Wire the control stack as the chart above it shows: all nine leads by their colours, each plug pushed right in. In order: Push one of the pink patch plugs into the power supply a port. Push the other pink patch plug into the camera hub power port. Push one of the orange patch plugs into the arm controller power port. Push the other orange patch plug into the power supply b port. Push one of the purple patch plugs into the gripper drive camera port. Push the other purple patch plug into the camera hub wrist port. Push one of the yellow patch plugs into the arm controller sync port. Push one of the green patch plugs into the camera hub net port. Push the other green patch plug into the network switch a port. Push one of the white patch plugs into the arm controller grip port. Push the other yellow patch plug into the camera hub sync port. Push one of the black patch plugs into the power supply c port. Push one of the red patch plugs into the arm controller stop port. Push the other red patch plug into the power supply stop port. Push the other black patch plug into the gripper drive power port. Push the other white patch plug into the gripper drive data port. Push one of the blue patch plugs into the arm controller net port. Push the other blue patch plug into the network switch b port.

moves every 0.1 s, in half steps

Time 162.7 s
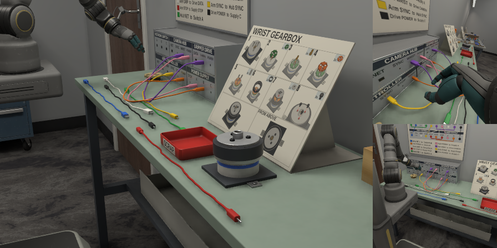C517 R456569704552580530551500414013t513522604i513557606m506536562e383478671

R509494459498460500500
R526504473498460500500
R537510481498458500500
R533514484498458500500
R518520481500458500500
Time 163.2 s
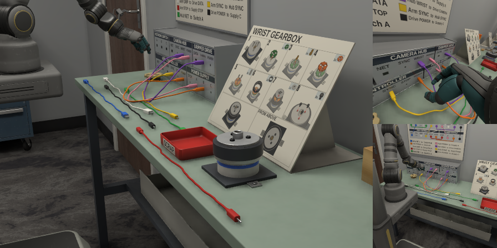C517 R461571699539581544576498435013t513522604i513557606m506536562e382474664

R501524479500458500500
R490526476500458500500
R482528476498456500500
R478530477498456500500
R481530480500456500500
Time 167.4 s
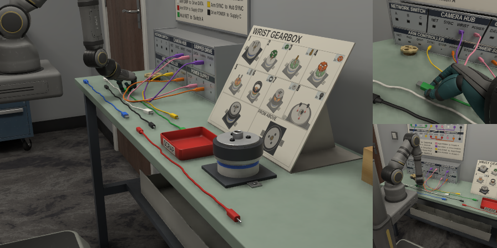C517 R443604692488582556597497525004t515526605i513549606m506537562e413491656

Rt501529487i505474487m500500497
R502494501
R502482501m500500497
R502466501t500524490i504478489
R500456500t500516494i503484493m500500497
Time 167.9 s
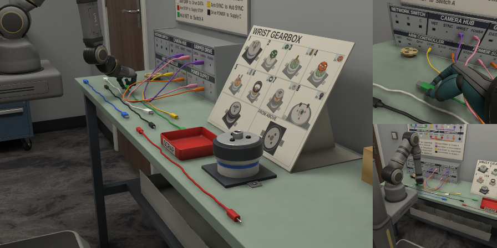C517 R444600693488582556597497525003t515527605i514549606m506536558e411489655

R500466498t499513496i502488495
R500482498m500500497
Rt501513496
Rm500500498
hold
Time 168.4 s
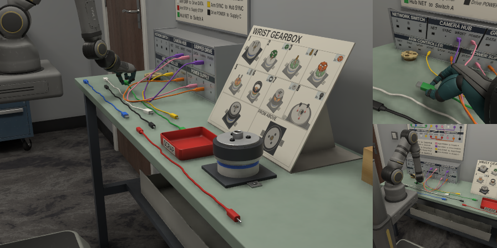C517 R443597692488582556597497525004t514527605i514549605m506537554e407485654

R502498501500502500500
R511486510498514500500m500501499
R517472519498530500500
R521462526498540500500
R521462526498542500500t502515495i501486495
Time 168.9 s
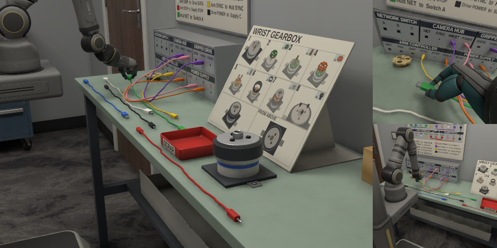C517 R447592696498582557600497507004t514527605i514549605m506538553e402482656

R523462525498542500500t503518494i502483494
R521462526498542500500t503520492i503481492
R521460528498544500500t503522491i504478490
R523460527498544500500t502524490i503476488
R525460527500544502500t503526488i501473485
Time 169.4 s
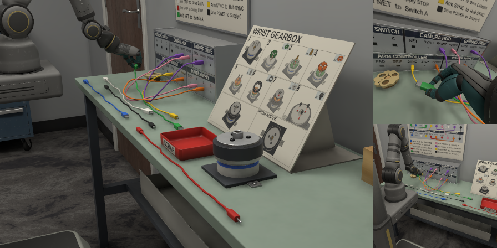C517 R452583702517583553596498474003t514528604i515549606m506537553e390477662

R523462527500544502500t504526488
R523460527500544502500i504474486
R523462527498542500500i505474487
R523468527499542502500
R523474527499544502500t502523490i505477489
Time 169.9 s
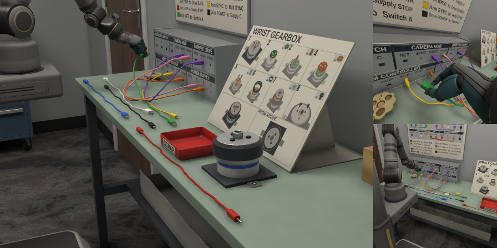C517 R458575708532583545582499443003t517528604i513549606m506537553e384476667

R525482527500544502500t501519493i504480491
R525490529500544502500t500518494i504481492
R525498529500544502500t498511496i502487495
R525502529500544502500
R525504529500544502500t499514495i503486494
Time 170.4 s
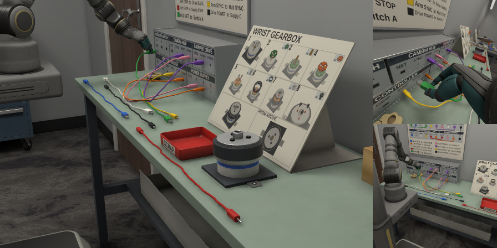C517 R464573715545584531558500418004t516527604i513549606m506537553e388482676

R527506528500542502500t500517494i503483493
R529506528500534502500t501520493i504481492
R532506523500526502500t501522491i504479490
R531502517500516500500t502524490i505476489
R528500512t501522491i504478490
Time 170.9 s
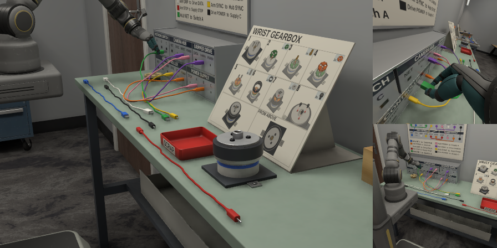C517 R471574720549585520538500407003t516528604i513549605m506537553e394491684

R520498507t501519493i504480491
R515500503t500512496i502487495m500501499
hold
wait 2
R500498500
hold
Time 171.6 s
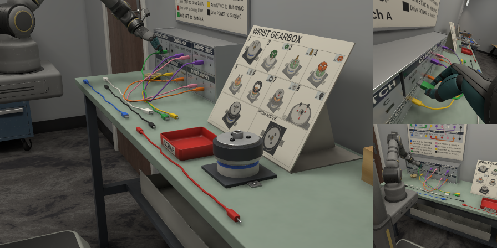C517 R474574721550584520538500407004t516527604i513549606m506538552e396493685

hold
hold
hold
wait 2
R506498501
R512498505
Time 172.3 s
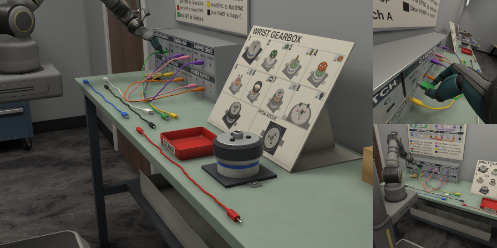C517 R474574721550584520538500407004t516527604i513549606m506538552e396494685

R514500507502500500500e500510510
R512500505
R512498505
R511498504
R509500504
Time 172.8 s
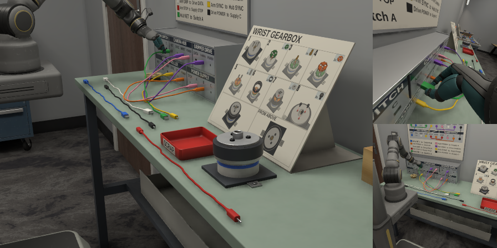C517 R476574723550584521538501407004t515527604i513550606m506538552e397496686

R505500503t500513496i503485494
Rt501516495i503482493
Rt501518493i504479491
Rt502521492i505477489
Rt502523491i505475488
Rt503525489i506473486
hold
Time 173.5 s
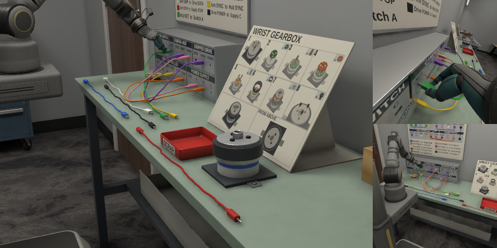C517 R477574723550584521537501407003t515528604i513550605m506538552e397496687

hold
R509500504
R516500506t503528487i507470483
R521500509t503529486i507469482
R523500511500498500500
R523500511
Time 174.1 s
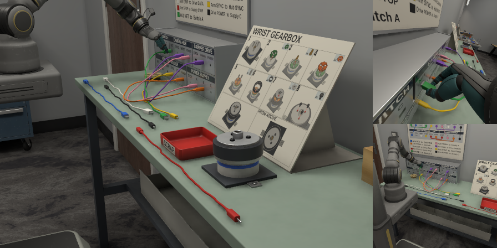C517 R478574724550584520538500407003t513529604i513550605m506538552e398498687

R525500510
R523500511
R514502509
Rt506529485
hold
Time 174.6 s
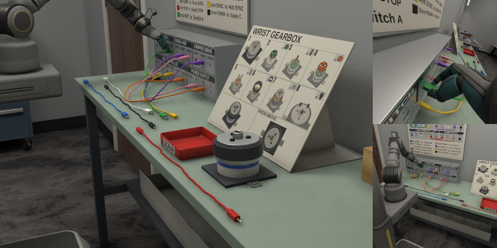C517 R480574725550584520538500407002t510530604i513550606m506538552e399499687

hold
R502502500
R494502493
R494502491
hold
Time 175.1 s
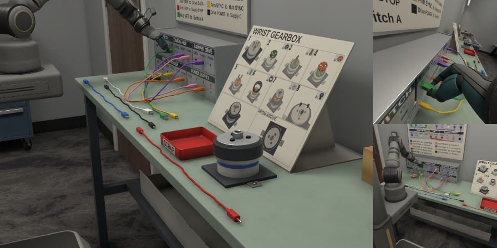C517 R479574724550584521538500408003t512529604i513550605m506538552e398497687

Rt503527487i506471485
Rt503530485i506469483
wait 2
R500500498t501516494i502483493
R502500500t500499500i499500500
Ri500501500
Rt500499500i500502500
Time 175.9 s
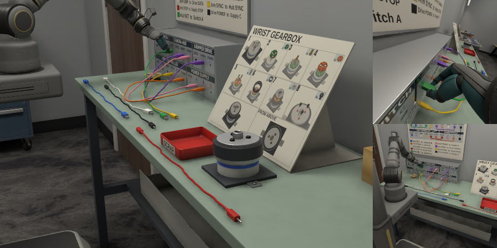C517 R480574724550584521538500408006t512527604i513551606m506538552e398498687

R500498498t500499500i500502500
R497494497t500498500i500502500
R486478491t501494500i500505500m500500503
R472460486500498500500t501495500m500499504
R454448478500494502500t501497500m500499505
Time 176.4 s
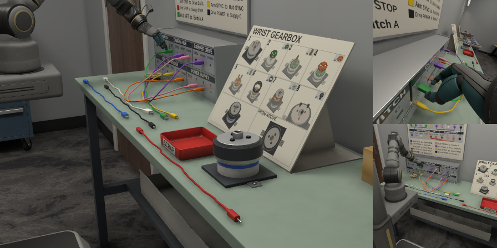C517 R476570723550584521539500408013t512522604i513557606m506538555e397494685

R444446472497490505500m500499507
R449460475493480512500
R463476482490470517500
R478490487486464520500i500499499
R485494489486462520500m499500501
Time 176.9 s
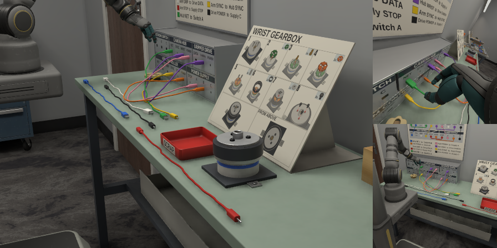C517 R466563719536590524557500418013t513521604i513557605m506537561e390483676

R487496491484462518500
R488498493484464518500
R488500493483464516500
R490500494483462516500
R490502494481462515500
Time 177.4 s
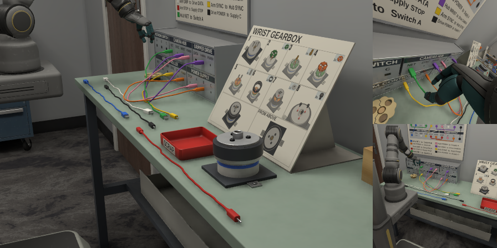C517 R462563717516597519579499439013t513521604i513557605m505537562e389479670

R493502496480462513500
R491502496480462511500
R491502496480462511500
R491502496480462509500
R491502498479462507500
